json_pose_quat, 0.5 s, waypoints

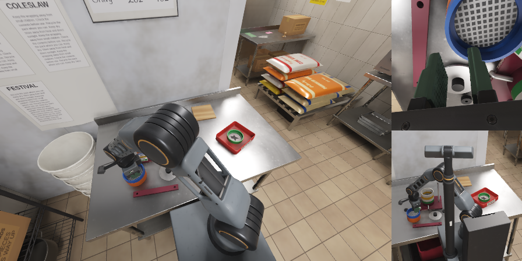R 388 316 123, 0 0 -100, 97 25 0, 26. Base. Head -18 48. Camera 15 142 747, 63 -21 -75, -31 -95 0
{"arm": {"position": [0.388, 0.316, 0.123], "rotation": [0.001, 0.610, 0.792, 0.000], "gripper": 0.026}, "base": [0.000, 0.000, 0.000], "head": [-0.317, 0.843]}

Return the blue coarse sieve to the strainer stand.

{"arm": {"position": [0.378, 0.324, 0.113], "rotation": [-0.001, 0.597, 0.802, 0.004]}}
